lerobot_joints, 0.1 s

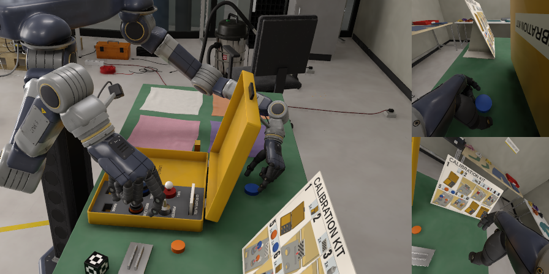R joints 65 65 -30 87 54 -103 -9, 481 -471 292, 0 0 -100, 100 0 0, 62, tips 15 8 125, 23 85 125, 6 85 125, -10 40 66, -22 39 60. L joints 18 56 -55 38 92 -69 -33, 587 46 36, -40 -41 -82, -71 70 0, 47, tips 15 -5 125, 15 -89 126, 6 -44 74, -10 -40 66, -21 -39 59. Torso joints 583. Base. Camera 801 -965 771, -31 81 -50, 92 39 6
{"right_j1.pos": 65.2, "right_j2.pos": 65.3, "right_j3.pos": -30.4, "right_j4.pos": 87.3, "right_j5.pos": 53.8, "right_j6.pos": -103.3, "right_j7.pos": -9.1, "right_grip.pos": 64, "right_thumb_x.pos": 15.2, "right_thumb_y.pos": 8.3, "right_thumb_z.pos": 124.6, "right_index_x.pos": 23.5, "right_index_y.pos": 85.2, "right_index_z.pos": 125.4, "right_middle_x.pos": 6.3, "right_middle_y.pos": 85.1, "right_middle_z.pos": 125.0, "right_ring_x.pos": -9.5, "right_ring_y.pos": 39.8, "right_ring_z.pos": 66.4, "right_little_x.pos": -21.7, "right_little_y.pos": 38.7, "right_little_z.pos": 59.7, "left_j1.pos": 17.7, "left_j2.pos": 56.1, "left_j3.pos": -54.5, "left_j4.pos": 38.1, "left_j5.pos": 92.4, "left_j6.pos": -68.7, "left_j7.pos": -33.4, "left_grip.pos": 49, "left_thumb_x.pos": 14.9, "left_thumb_y.pos": -4.7, "left_thumb_z.pos": 124.6, "left_index_x.pos": 15.0, "left_index_y.pos": -89.3, "left_index_z.pos": 125.7, "left_middle_x.pos": 6.4, "left_middle_y.pos": -43.6, "left_middle_z.pos": 74.5, "left_ring_x.pos": -9.8, "left_ring_y.pos": -39.9, "left_ring_z.pos": 65.6, "left_little_x.pos": -21.0, "left_little_y.pos": -39.1, "left_little_z.pos": 59.2, "t1.pos": 583.4, "forward.pos": 0.0, "left.pos": 0.0, "turn_left.pos": 0.0}

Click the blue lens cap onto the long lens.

{"right_j1.pos": 65.1, "right_j2.pos": 65.3, "right_j3.pos": -30.4, "right_j4.pos": 87.3, "right_j5.pos": 53.8, "right_j6.pos": -103.3, "right_j7.pos": -9.1, "right_grip.pos": 65, "right_thumb_x.pos": 15.2, "right_thumb_y.pos": 8.6, "right_thumb_z.pos": 124.6, "right_index_x.pos": 23.4, "right_index_y.pos": 84.6, "right_index_z.pos": 125.4, "right_middle_x.pos": 6.2, "right_middle_y.pos": 85.3, "right_middle_z.pos": 125.0, "right_ring_x.pos": -9.5, "right_ring_y.pos": 39.8, "right_ring_z.pos": 66.5, "right_little_x.pos": -21.5, "right_little_y.pos": 38.6, "right_little_z.pos": 59.6, "left_j1.pos": 16.3, "left_j2.pos": 55.4, "left_j3.pos": -54.0, "left_j4.pos": 36.3, "left_j5.pos": 92.5, "left_j6.pos": -67.4, "left_j7.pos": -34.8, "left_grip.pos": 45, "left_thumb_x.pos": 14.9, "left_thumb_y.pos": -7.7, "left_thumb_z.pos": 124.6, "left_index_x.pos": 15.0, "left_index_y.pos": -86.3, "left_index_z.pos": 125.7, "left_middle_x.pos": 6.4, "left_middle_y.pos": -43.6, "left_middle_z.pos": 73.6, "left_ring_x.pos": -9.9, "left_ring_y.pos": -40.0, "left_ring_z.pos": 65.4, "left_little_x.pos": -21.5, "left_little_y.pos": -39.1, "left_little_z.pos": 59.0, "t1.pos": 583.4, "forward.pos": 0.0, "left.pos": -0.1, "turn_left.pos": 0.0}
